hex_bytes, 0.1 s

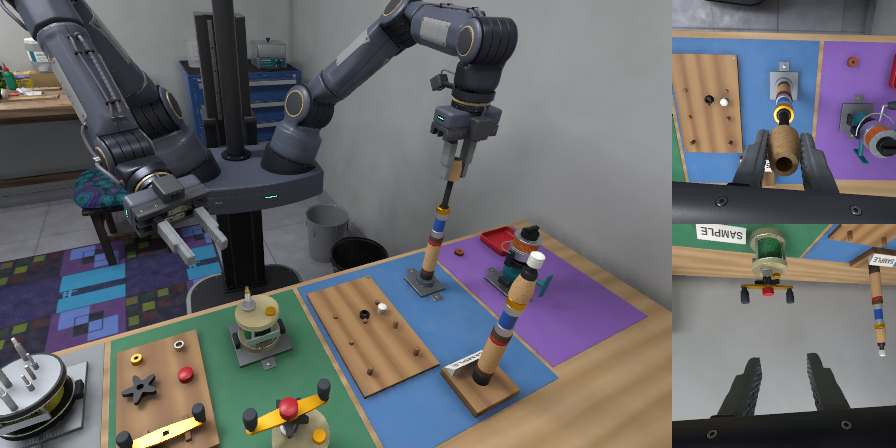R -172 330 417, 70 34 -63, 67 0 74, 42. L 240 289 631, 0 100 0, 93 0 38, 28. Base. Camera 583, 3 56 83, 100 -6 0

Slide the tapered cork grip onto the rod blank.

8008008008008008009F08018058B2800800800FF0800800800
